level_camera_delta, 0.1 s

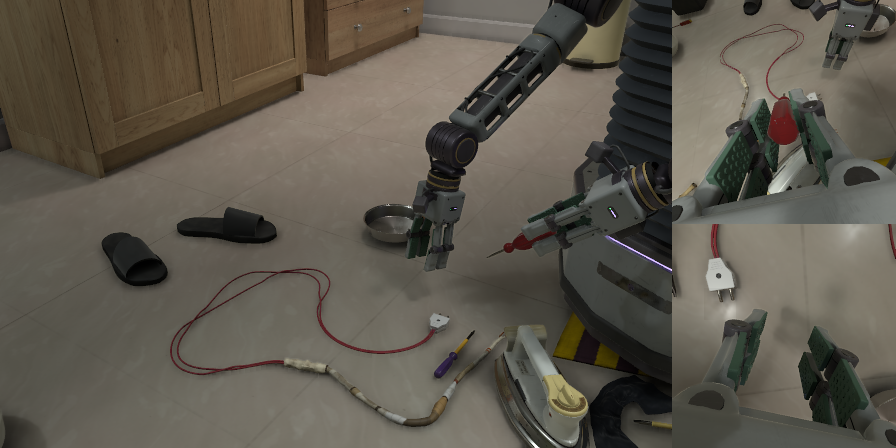R 166 663 1050, -17 98 -11, -55 0 83, 46. L 299 467 797, -66 64 39, 51 0 86, 23. Camera 756, -1 49 87, 100 2 0

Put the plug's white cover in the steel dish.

R504513460499482500500 L500500500500500500477
